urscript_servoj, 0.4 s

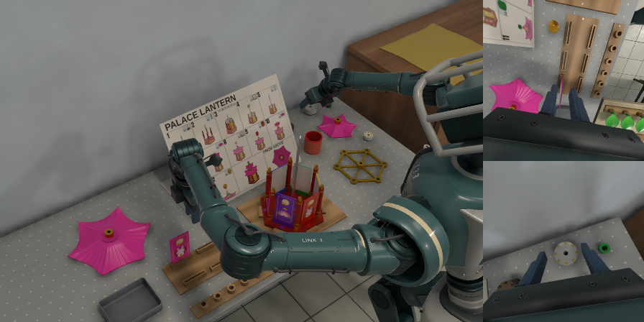R joints 81 33 -99 52 -114 47 -133, 715 -338 42, 57 -15 -81, -26 -97 -1, 66. L joints 106 58 -106 82 100 -89 99, 509 381 168, 0 -2 -100, -97 23 0, 23. Torso joints 323. Base. Camera -202 918 1175, 52 -52 -68, -69 -72 2
servoj([1.4162, 0.5783, -1.7199, 0.9011, -1.9810, 0.8192, -2.3191]) # right
rq_move(101) # right
servoj([1.8584, 1.0102, -1.8579, 1.4257, 1.7454, -1.5467, 1.7351]) # left
rq_move(202) # left
set_torso([0.323])
set_base([0.000, 0.000, 0.0000])

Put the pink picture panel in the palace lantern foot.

servoj([1.7976, 1.0299, -1.8616, 1.3188, 1.7098, -1.5095, 1.6856]) # left
